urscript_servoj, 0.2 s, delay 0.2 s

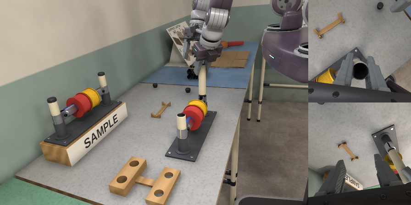R joints 12 33 -3 130 -120 -25 51, 416 -181 217, 19 33 -92, -87 50 0, 58. L joints -28 15 32 116 123 16 29, 373 -39 199, 25 -40 -88, -85 -52 0, 27. Torso joints 810. Base. Camera 341 853 476, 23 -88 -41, -97 -21 -10
servoj([0.2078, 0.5685, -0.0463, 2.2700, -2.0866, -0.4331, 0.8952]) # right
rq_move(98) # right
servoj([-0.4939, 0.2691, 0.5618, 2.0318, 2.1467, 0.2843, 0.4977]) # left
rq_move(182) # left
set_torso([0.810])
set_base([0.000, 0.000, 0.0000])

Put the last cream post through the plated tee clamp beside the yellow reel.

servoj([0.2075, 0.5672, -0.0489, 2.2699, -2.0939, -0.4350, 0.9035]) # right
servoj([-0.4929, 0.3053, 0.6067, 1.9981, 2.2723, 0.3133, 0.3659]) # left
rq_move(208) # left
set_torso([0.808])
set_base([0.000, 0.000, 0.0004])
